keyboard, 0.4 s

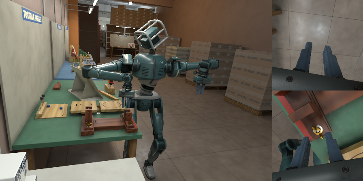R -34 476 1175, 0 100 -1, -100 0 1, 30. L 497 345 1229, -1 100 1, 98 1 18, 23. Base. Camera 1387, 2 29 96, 100 -8 0

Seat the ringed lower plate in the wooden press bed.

R> d27 r41 s33 z35
